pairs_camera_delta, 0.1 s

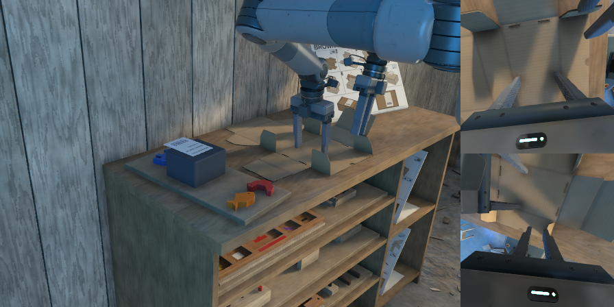R 391 -71 1416, -19 95 25, 63 -8 77, 31. L 252 -15 1442, 7 87 49, 68 31 -66, 91. Base. Camera 583, 3 -91 -41

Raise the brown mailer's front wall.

R: position x=+8 y=-15 z=+0 rotation rx=+4.8 ry=-18.4 rz=-8.8 grip=+21 | L: position x=-1 y=+14 z=+7 rotation rx=+0.1 ry=+0.0 rz=-0.5 grip=+1 | base forward=+0 left=+0 turn_left=+0.0
